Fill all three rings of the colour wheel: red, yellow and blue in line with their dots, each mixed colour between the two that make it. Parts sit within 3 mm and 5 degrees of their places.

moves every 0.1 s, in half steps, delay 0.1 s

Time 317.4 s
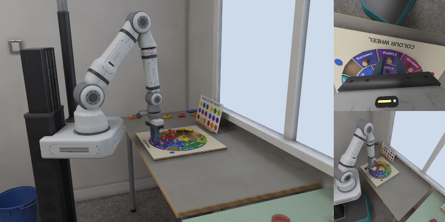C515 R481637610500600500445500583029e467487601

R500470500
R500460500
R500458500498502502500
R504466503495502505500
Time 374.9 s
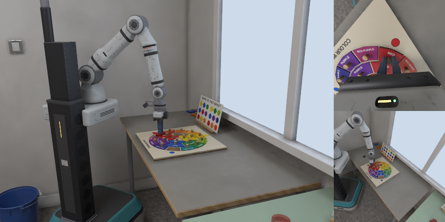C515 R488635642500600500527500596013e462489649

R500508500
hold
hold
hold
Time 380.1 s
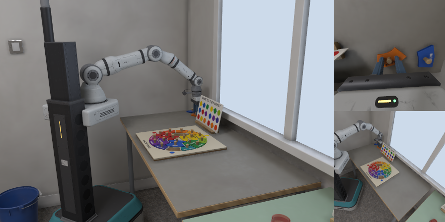C515 R548638746500600500473500596030e477530711

R500500500500500500470
hold
hold
hold
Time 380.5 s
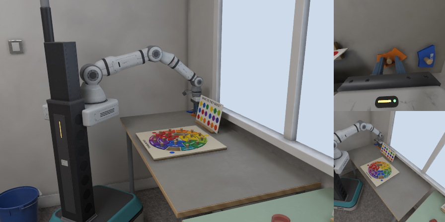C515 R548638746500600500473500596027e478530711

hold
hold
hold
hold
R498480498
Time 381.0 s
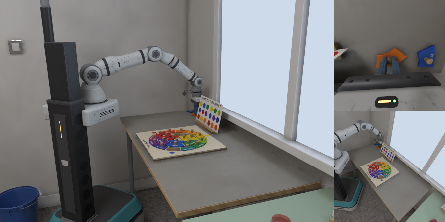C515 R548638746500600500473500596013e478530711

R493460495
R473442477
R448440457500498500500
R423454439500492500500
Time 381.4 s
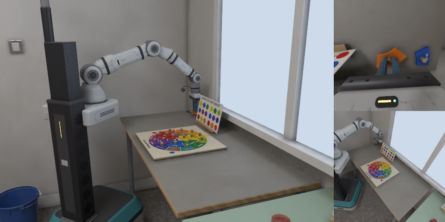C515 R544630742500600501473500596012e476522710

R405476426500484502500
R398492418498478502500
R400498417498474502500
R403500411500472502500
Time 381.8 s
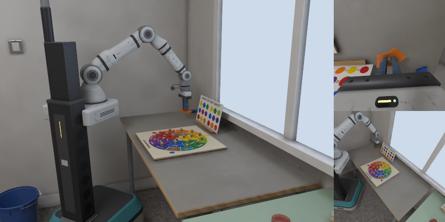C515 R525625726501600500461500592012e468501703

R412500405500470502500
R426498395500470500500
R442498385500470500500
R461500378500470502500
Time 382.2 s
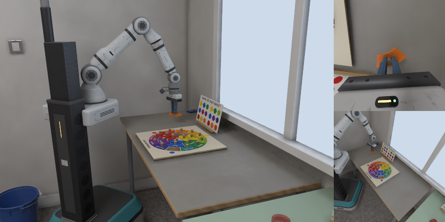C515 R507625705501600500442500582012e462489693

R482500373500470502500
R503500371500470500500
R519500371498470500500
R529500373498472500500
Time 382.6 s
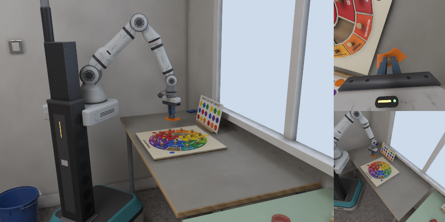C515 R505625678500600501426499567012e461485677

R536502376498472500500
R538506377500474500500
R537512383500480500500
R529522408498488500500
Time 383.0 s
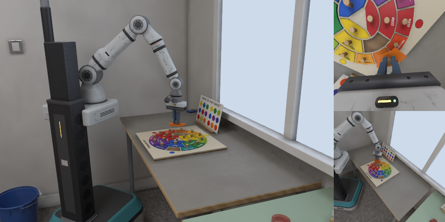C515 R512626652500600501414499551012e464488660

R520530438498494500500
R511530469
R506524487
R503516496
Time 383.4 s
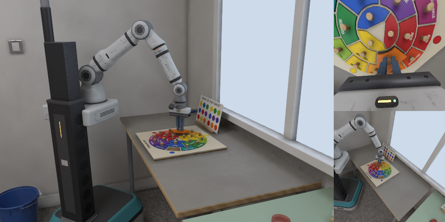C515 R516632641500600500412500548012e468495651

R500510500
R500506502
hold
R500500500
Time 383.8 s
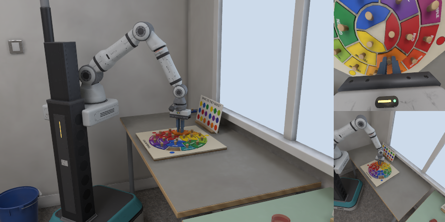C515 R516634640500600500412500548012e469497651

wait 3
R500502500
R500504500
R500506500
R498508500
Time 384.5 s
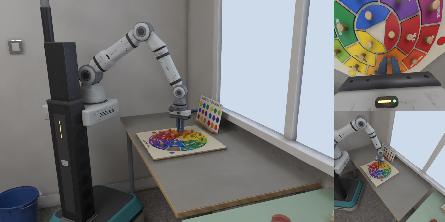C515 R516634640500600500412500548012e469497651

R498508500
R500508500
hold
hold
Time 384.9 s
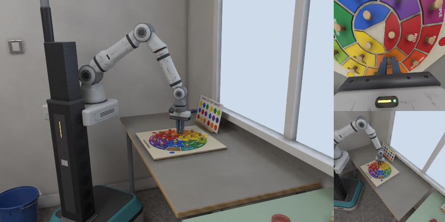C515 R516636640500600500412500548013e470498650

hold
R500500500500500500517
hold
hold
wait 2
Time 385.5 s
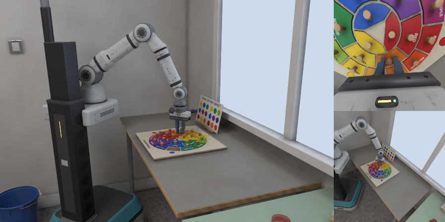C515 R516636640500600500412500548028e470498651

hold
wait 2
R500484500
R500470500
R499460504
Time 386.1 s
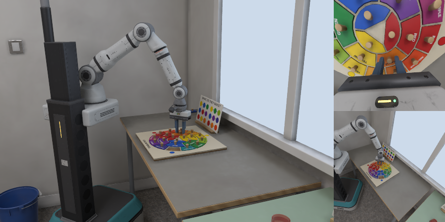C515 R516634640500600500412500548029e470498651

R500462514500502500500
R501468545500508500500
R500478577500518500500
R499488607500530500500
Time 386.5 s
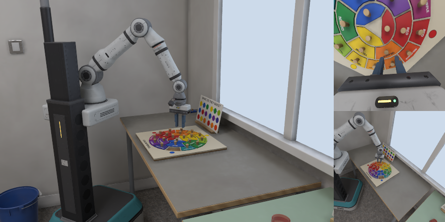C515 R516627647500600500414500552029e466492654

R500496622500538500500
R499500628500542500500
R499502630500546500500
R501502630500548500500
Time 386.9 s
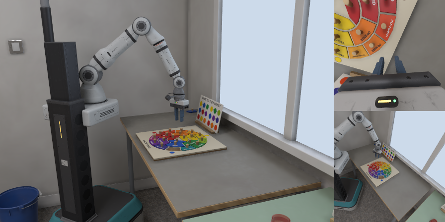C515 R516626672500600500432501573029e466490669

R505504629500546500500
R512504628502546500500
R518502627502548500500
R524502626500548500500
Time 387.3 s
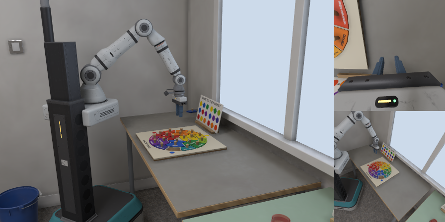C515 R517627700500600500461500592029e466492685

R530502627500546500500
R535504623502546500500
R541504620502548500500
R545502619500548498500
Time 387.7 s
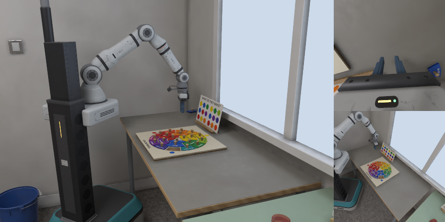C515 R525627729500600500499500600029e467502704

R549502620500546498500
R552502618500546498500
R552504614500544500500
R550504605502536500500
